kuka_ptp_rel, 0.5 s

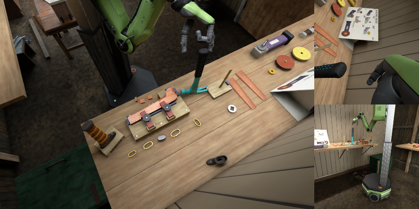R joints 25 9 131 -109 -37, 516 -241 1196, 24 -51 -83, 90 43 0, 47, tips 15 4 125, 15 89 125, 6 43 74, -10 40 66. Torso joints 868. Base. Camera 559 -668 1623, -18 39 -90, 92 40 -1

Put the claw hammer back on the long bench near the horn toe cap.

GRIP(47.0)
SET_base({forward 0.0, left 0.0, turn_left 6.81})
